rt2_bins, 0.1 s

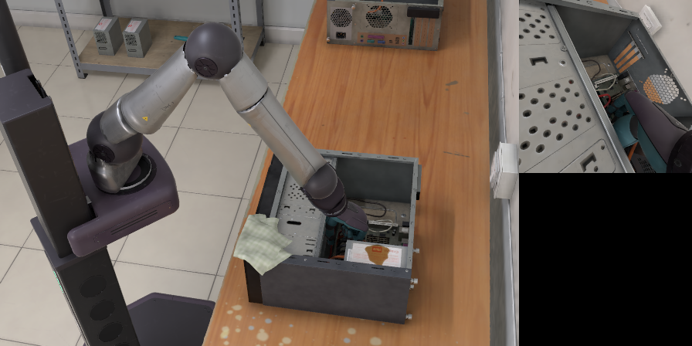R 422 -306 65, -24 6 -97, 95 -21 -25, 12, tips 15 27 125, 15 66 126, 6 44 74, -10 40 66, -21 39 60. Camera -205 -1105 1252, 35 63 -69, 84 -53 -7

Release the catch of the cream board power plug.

0 124 126 124 128 128 128 223 128 128 128 128 128 128 128 128 128 128 128 128 128 128 128
